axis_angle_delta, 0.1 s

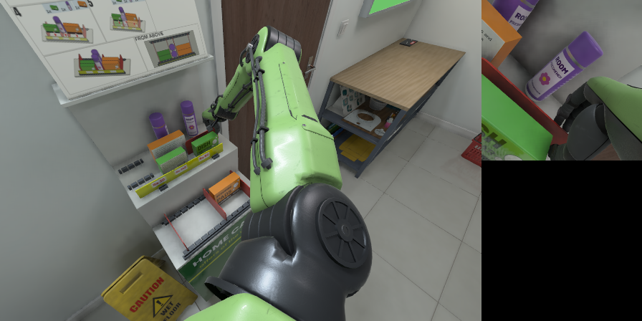R 512 -615 1048, 6 -24 -97, 94 -31 14, 25, tips 15 27 124, 23 66 126, 6 67 126, -10 40 66. Base. Head -62 48. Camera 87 -70 1597, 32 -59 -74, -88 -47 0

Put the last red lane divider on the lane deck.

position: 0.0 0.0 0.0; gripper: 1.9; thumb: 0.0 0.4 0.0; index: 0.0 -0.4 0.0; middle: 0.0 -0.5 0.0; ring: 0.0 0.0 0.0
base: 0.0 0.0 0.0
head: 0.1 0.0
